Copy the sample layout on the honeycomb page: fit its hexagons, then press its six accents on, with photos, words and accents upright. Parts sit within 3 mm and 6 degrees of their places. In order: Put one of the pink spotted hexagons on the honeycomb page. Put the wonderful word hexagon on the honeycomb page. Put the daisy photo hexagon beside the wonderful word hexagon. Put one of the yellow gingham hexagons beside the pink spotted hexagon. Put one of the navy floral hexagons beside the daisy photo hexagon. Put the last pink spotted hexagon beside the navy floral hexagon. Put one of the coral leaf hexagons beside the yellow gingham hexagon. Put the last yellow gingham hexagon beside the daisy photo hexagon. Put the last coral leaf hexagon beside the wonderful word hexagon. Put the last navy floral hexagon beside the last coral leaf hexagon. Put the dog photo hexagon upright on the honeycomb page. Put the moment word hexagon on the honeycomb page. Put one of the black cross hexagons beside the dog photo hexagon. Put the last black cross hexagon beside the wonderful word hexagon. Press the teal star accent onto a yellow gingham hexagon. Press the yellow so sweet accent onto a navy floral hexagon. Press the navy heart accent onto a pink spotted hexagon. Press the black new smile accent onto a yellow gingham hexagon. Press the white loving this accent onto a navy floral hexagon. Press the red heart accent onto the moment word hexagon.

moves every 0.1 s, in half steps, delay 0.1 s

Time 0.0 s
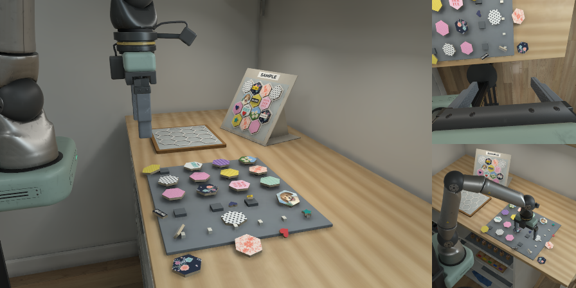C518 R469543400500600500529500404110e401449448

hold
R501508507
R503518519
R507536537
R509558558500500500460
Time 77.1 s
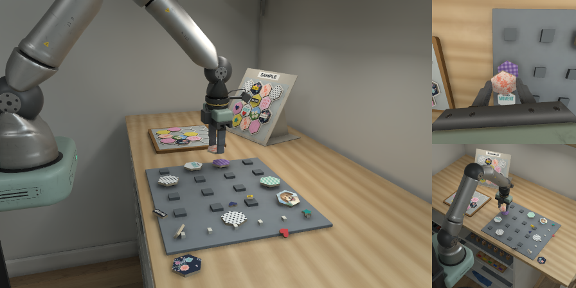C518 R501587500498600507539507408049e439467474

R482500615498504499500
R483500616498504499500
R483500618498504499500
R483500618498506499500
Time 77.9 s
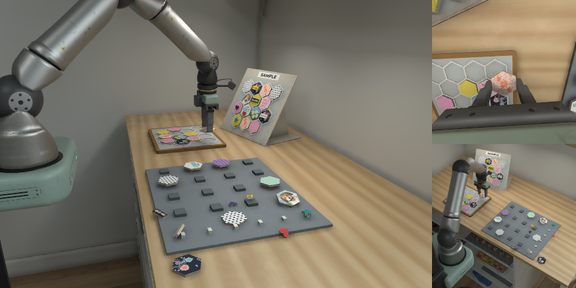C518 R493588555499600502532502405049e436480507

R489532569498504499500
R494532541499504497500
R498530516
R499516502
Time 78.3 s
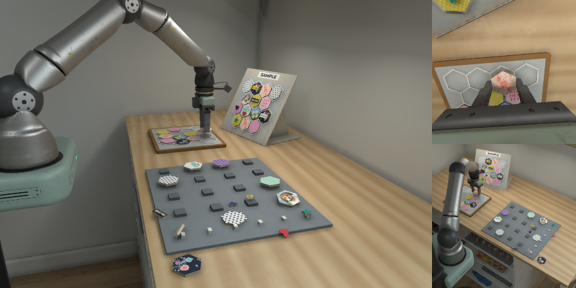C518 R491594568500600500529500404049e436486514

R501506498
R500500500
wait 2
R500506500
R500512500
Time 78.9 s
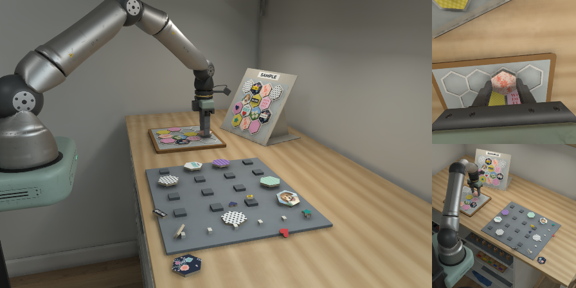C518 R491596568500600500529500404049e437487515

R500512500
R501508498
R501506498500502500500
R500504500
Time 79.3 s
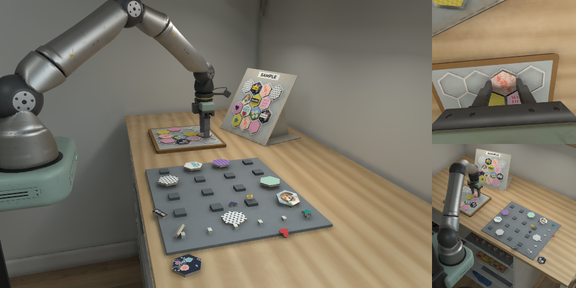C518 R491598568500600500529500404049e437489515

hold
R500502500
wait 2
R500502500498500499510
R500502500498500499507
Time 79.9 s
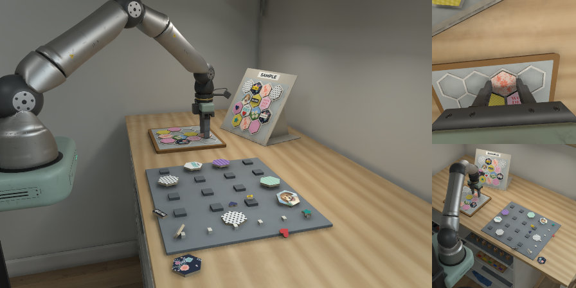C518 R491599568500600500528500404049e437489515

hold
hold
hold
hold
hold
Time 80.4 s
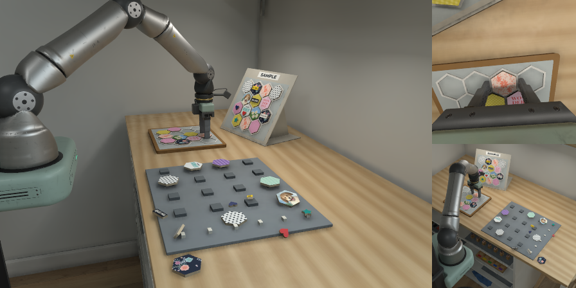C518 R491599568500600500528500404059e437489516

hold
R500500500
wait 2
R501482498
R499462491500498500500
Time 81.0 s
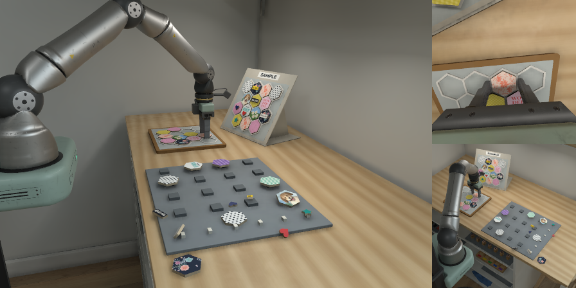C518 R491599568500600500528500404056e437489516

R499450459500492500500
R499450422500488500506
R499464396500482500500
R498484383499478502500
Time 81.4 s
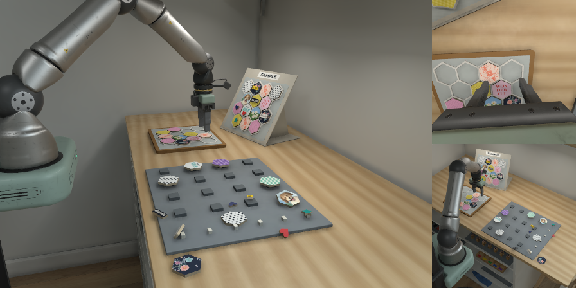C518 R491588556501600500535500406062e435480508

R500496377499478502500
R500498377500478500500
R498498376500476500500
R498500376499476502500
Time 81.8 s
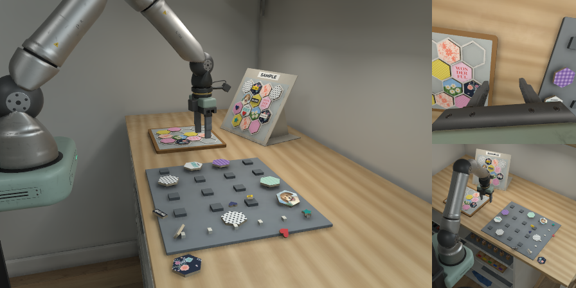C518 R490587529501600500551500414062e434469492

R498500376499478502500
R498500376500478500500
R498500376498476499500
R500500377498476499500
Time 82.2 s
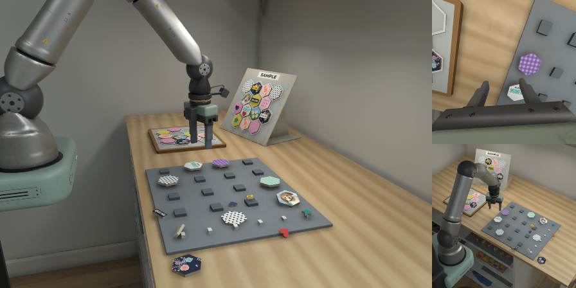C518 R490587497500600500568500426062e432462474

R500500377499478502500
R498500376499478502500
R498500376500478500500
R498500376500478500500
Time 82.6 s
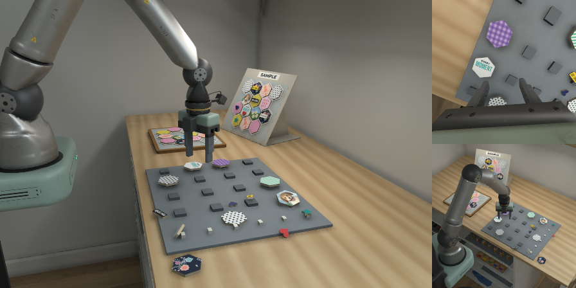C518 R490587469500600501580500439062e431460459

R498500376498476499500
R498500376498476499500
R498500376500478500500
R500500377500478500500
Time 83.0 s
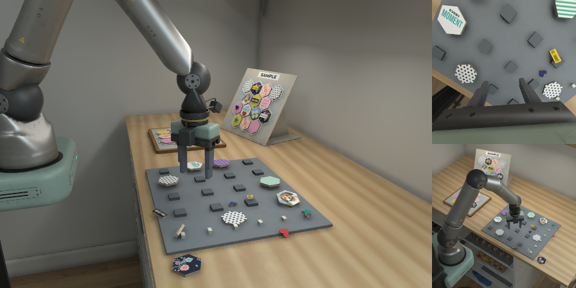C518 R490587445500600500588500453062e430460449

R498500376498476499500
R498500376498476499500
R498500376500478500500
R498500376499478502500
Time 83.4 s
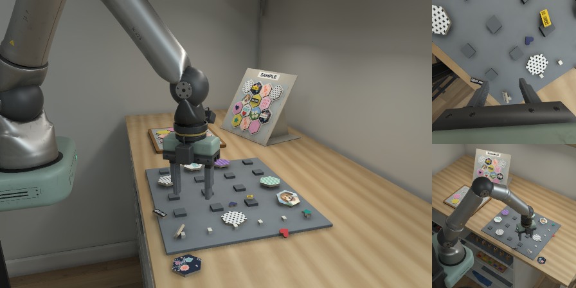C518 R489587417500600500595500469062e429462436

R500504377498476499500
R499508383500476500500
R498518398500478500500
R499528418498478499500
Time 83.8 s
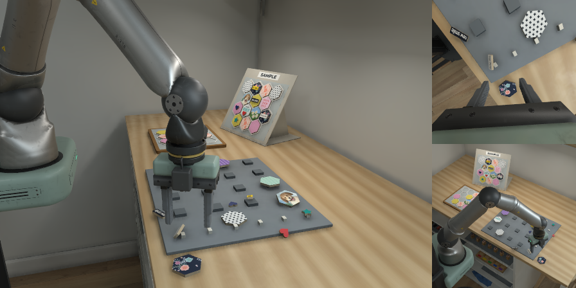C518 R489588391500600501599500487062e428468421

R500532452498484499500
R501530481500490500500
R501518496
hold
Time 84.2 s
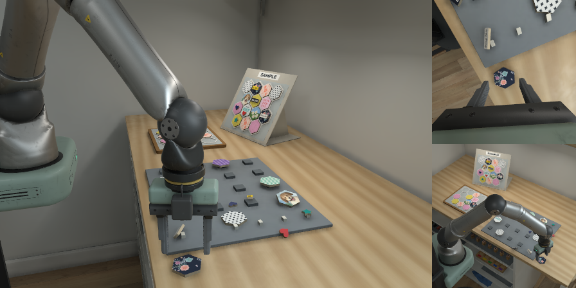C518 R489595381500600501600500498062e430475412

R499500502498500499500
hold
hold
R501512498
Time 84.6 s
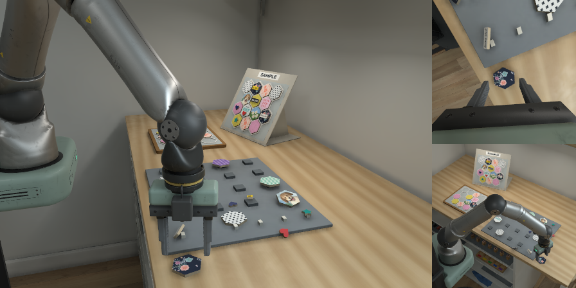C518 R489595382500600500600500498062e430475412

R500526500
R500528500
R500522500
R500514500
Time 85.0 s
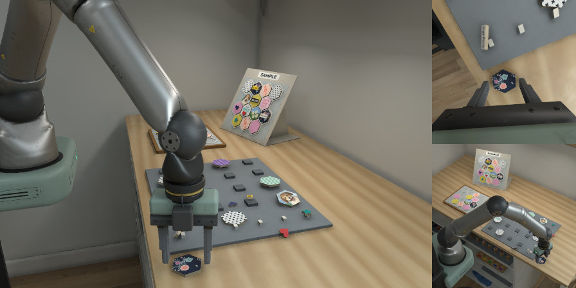C518 R489600381500600500600500498062e432477411

R500510500
hold
hold
R500498500500500500489
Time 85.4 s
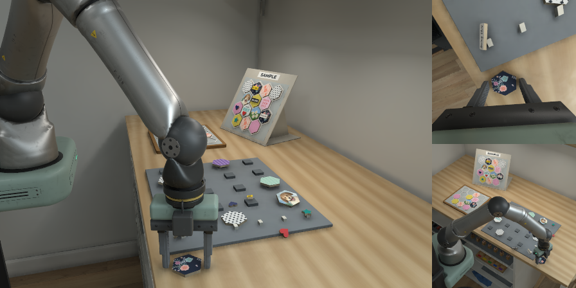C518 R489602381500600500600500498062e433478410

hold
hold
hold
R500500500500500500491
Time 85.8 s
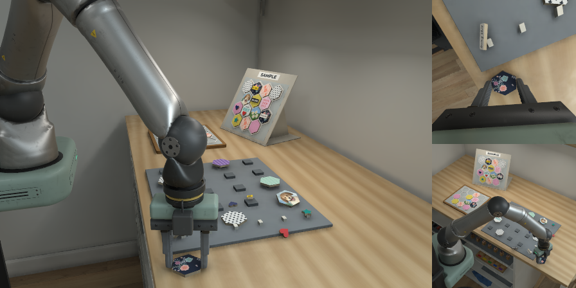C518 R489601381500600500600500498051e433478411

hold
hold
hold
R500482500
R501460507500500500504
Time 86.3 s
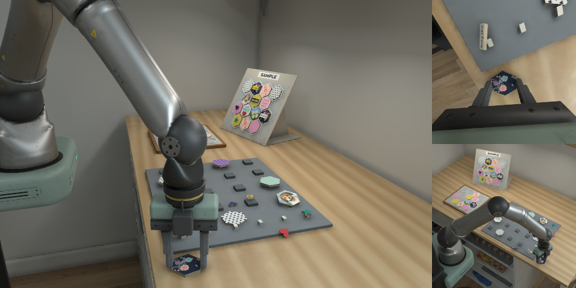C518 R489601382500600500600500498049e433478411

R499444534
R499438566500502500500
R500452597500504500500
R499476616
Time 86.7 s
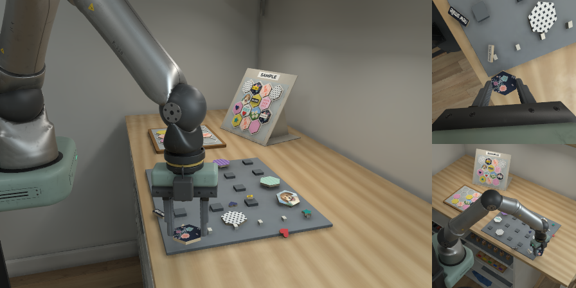C518 R489589392501600499600499497049e428470417

R500492623502504501500
R499498625
R499500625500504500500
R499500625
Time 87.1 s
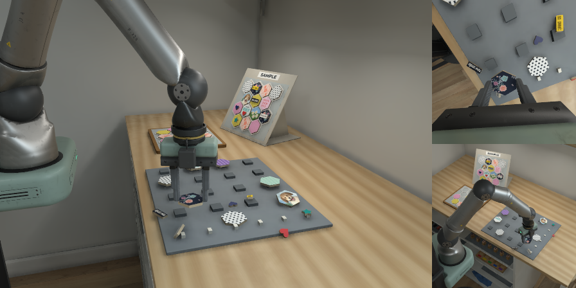C518 R489587423501600500600499494049e428462435

R499500625502502501500
R498500624502504501500
R498500624
R499500625500504500500
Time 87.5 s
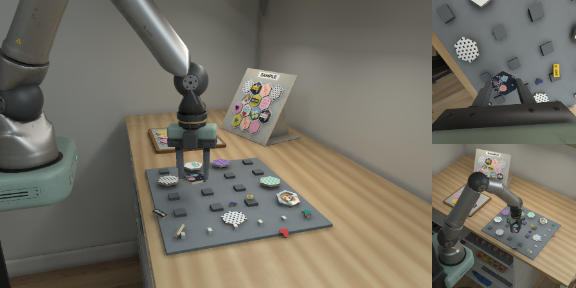C518 R488587448500600500600500491049e428460444

R500500623
R499500625502504501500
R499500625
R499500625500502500500
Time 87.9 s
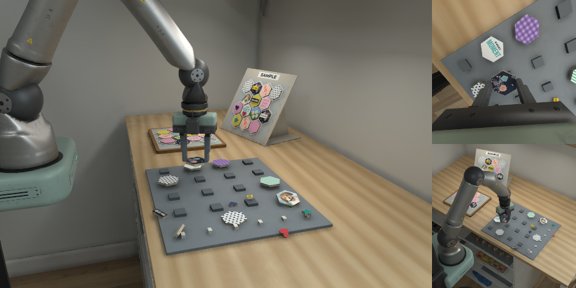C518 R488587476500600500599500488049e430460456

R499500625500504500500
R500500623500504500500
R500500623500504500500
R499500625
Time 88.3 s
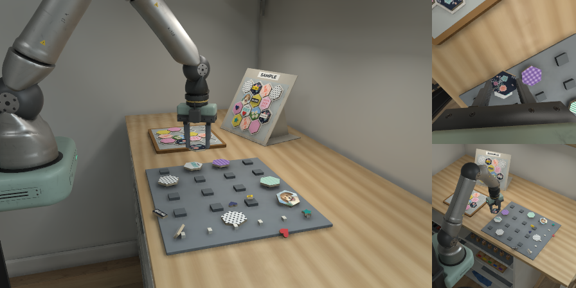C518 R488587503500600499599500486049e434463469

R499500625502504501500
R499500625
R499502625501504498500
R499502625
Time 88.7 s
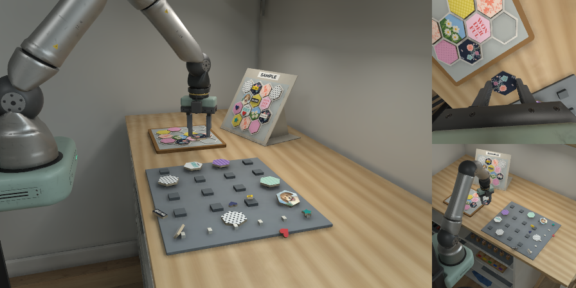C518 R488587532500600500599500483049e437468483

R500500623500502500500
R500500623502504501500
R499504625
R499508620501504498500
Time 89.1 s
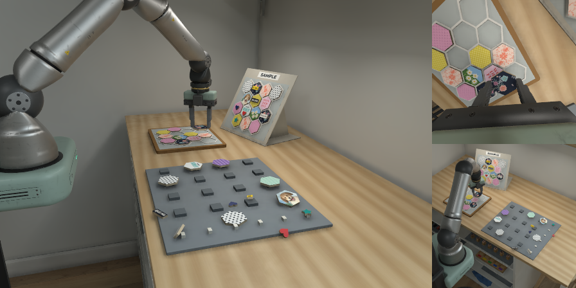C518 R487587563500600500598500480049e440481503

R498520602
R498532579500504500500
R501534546
R501532520
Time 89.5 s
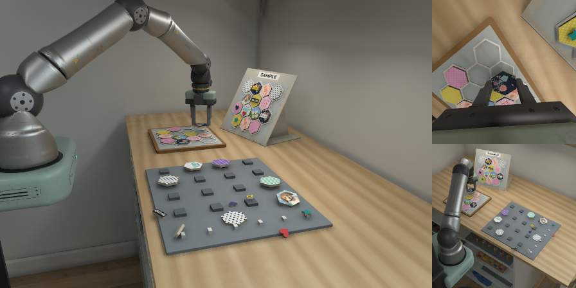C518 R487592580500600499597500477049e441491514

R501518503
R500506500
hold
hold
R500506500
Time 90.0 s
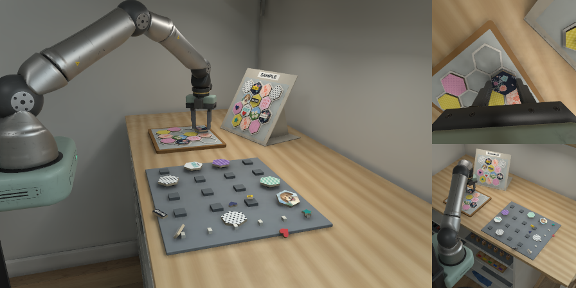C518 R487596582500600500597500477049e442494516

R498512499
R497512501
R499510502
R500506500
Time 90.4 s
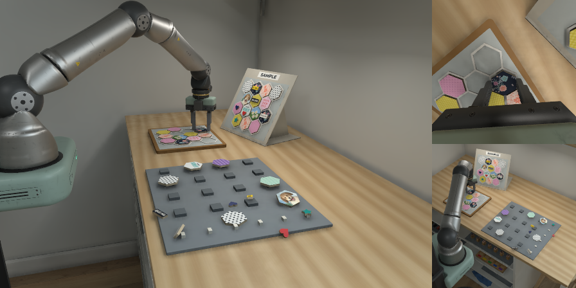C518 R486598582500600500597500477049e442495516

R500504500
hold
hold
R500502500500500500510
R500502500500500500507
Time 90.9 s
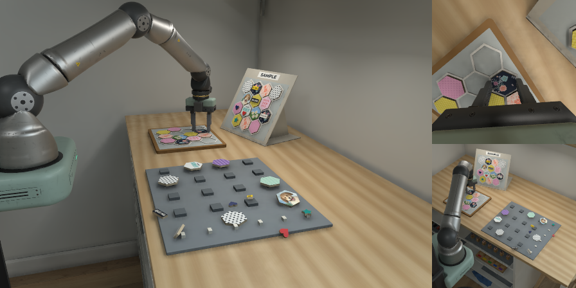C518 R487598582500600500597500477049e442496517

hold
hold
hold
hold
R501482498
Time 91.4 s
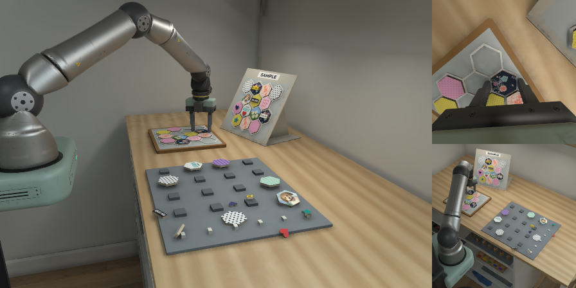C518 R487599582500600500597500477056e442496517

R504462491
R515450463502498501500
R528452431504496501506
R538466405504494500500
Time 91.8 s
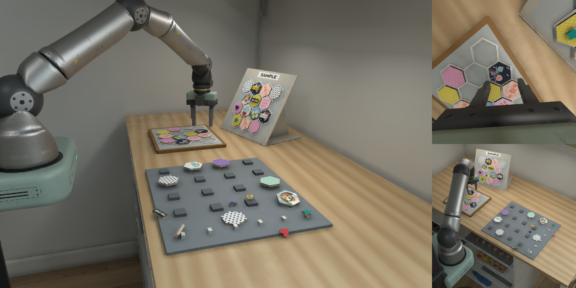C518 R489590576500600501598500479056e442491513

R543484394504494501500
R544494391506494502500
R546498387506492502500
R544500386504492501500
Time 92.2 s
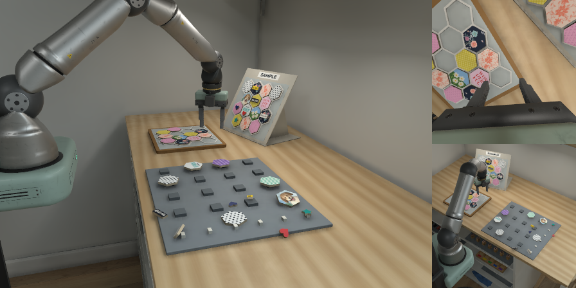C518 R499587552499600505599502483062e445481497

R545500389504492501500
R545500389506492502500
R546500387506494500500
R545500389504494500500
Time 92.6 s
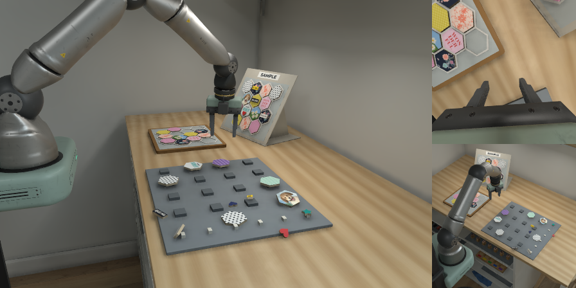C518 R510587524498600509599503490062e450478476

R545500389504492501500
R545502389506492502500
R546500387506492500500
R545498389504494500500
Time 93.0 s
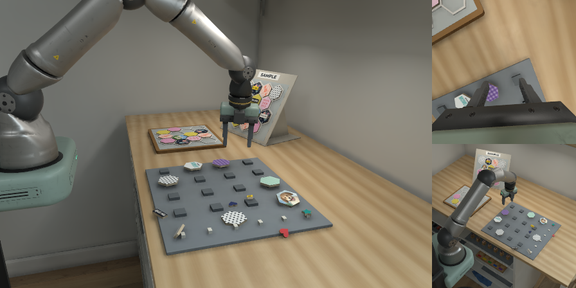C518 R519587502496599513600504496062e453479464

R545500389504494500500
R545502389504492500500
R545500389504492500500
R546500387506494500500
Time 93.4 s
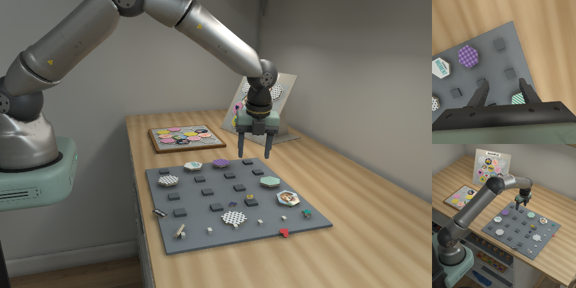C518 R529587477495599516600504502062e455483449

R545500389506494500500
R545502389504492500500
R543506392504492500500
R538512405504494500500
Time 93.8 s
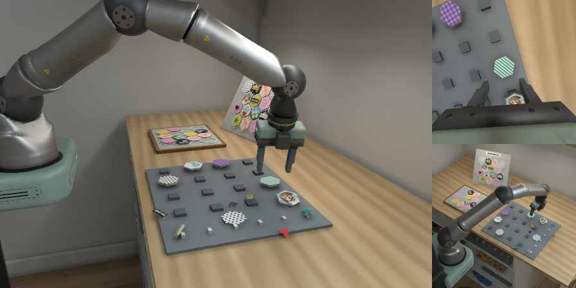C518 R541587449494598521600504509062e460496433

R530518426504494500500
R518524455504496500500
R509526478503498499500
R503514493
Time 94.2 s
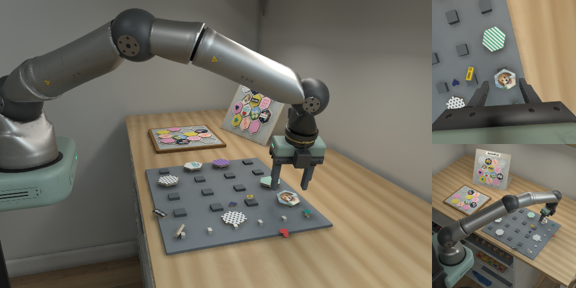C518 R545591438493597524599504512062e463504429

R501504498
hold
hold
R500512504
R499522508
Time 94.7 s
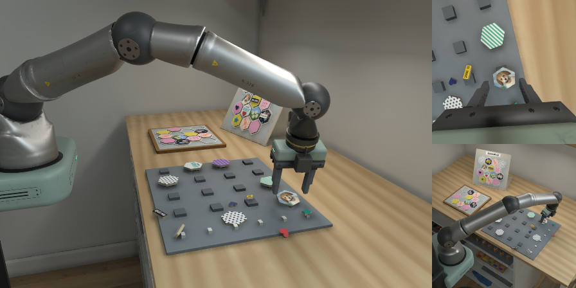C518 R545592437494597524599504512062e464506428

R499522508
R500518506
R500514504
R499508502
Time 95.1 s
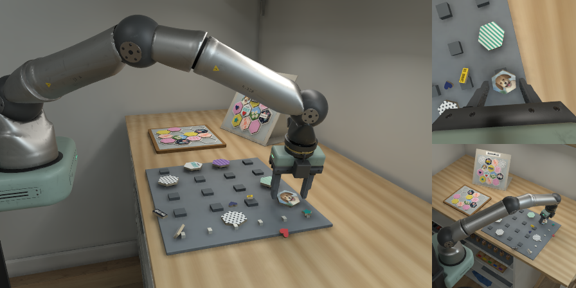C518 R545597439494597524599504512062e465507429

hold
hold
R500500500500500500489
hold
